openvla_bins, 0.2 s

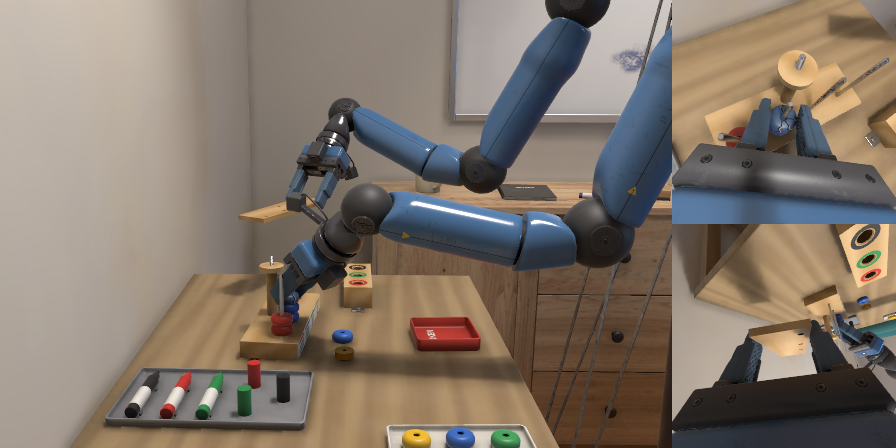R -61 -50 1510, -37 83 -42, 85 12 -51, 58. L -76 107 1192, -54 57 62, 66 -17 73, 33. Base. Camera 1213, 0 -97 -22

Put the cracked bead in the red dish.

128 128 128 128 128 128 126 128 116 125 128 128 128 67 128 128 128
